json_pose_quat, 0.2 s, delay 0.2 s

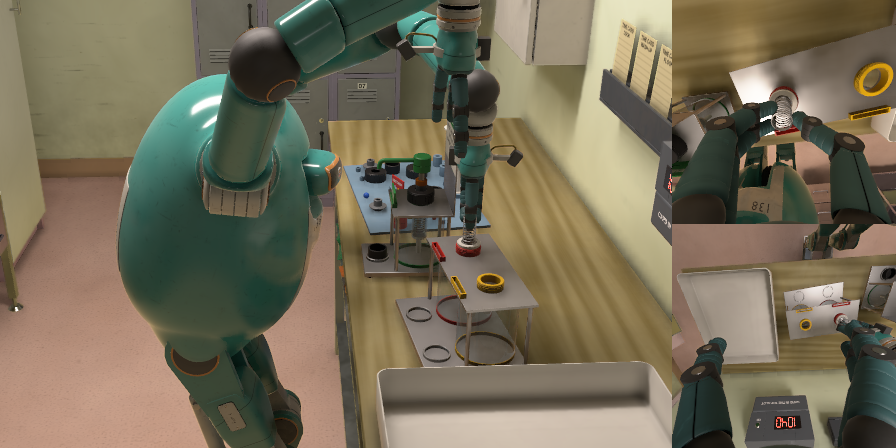R 342 -352 450, 0 0 -100, 0 100 0, 126, tips 0 -75 146, 12 74 147, -12 74 147. L 421 -145 209, 2 0 -100, -19 -98 -1, 15, tips 0 17 145, 12 -15 147, -12 -16 147. Base. Camera 128 -1537 868, 3 90 -43, 100 -4 0
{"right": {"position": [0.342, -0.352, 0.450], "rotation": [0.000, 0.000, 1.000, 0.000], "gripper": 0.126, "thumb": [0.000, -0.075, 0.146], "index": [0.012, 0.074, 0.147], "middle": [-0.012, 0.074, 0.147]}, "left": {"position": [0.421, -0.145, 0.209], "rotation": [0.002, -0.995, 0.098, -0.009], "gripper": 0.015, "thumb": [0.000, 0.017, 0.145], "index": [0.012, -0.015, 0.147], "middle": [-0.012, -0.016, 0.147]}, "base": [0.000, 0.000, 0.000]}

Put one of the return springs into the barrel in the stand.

{"left": {"position": [0.421, -0.146, 0.184], "gripper": 0.001, "thumb": [0.000, 0.009, 0.143], "index": [0.012, -0.008, 0.145], "middle": [-0.012, -0.010, 0.145]}}
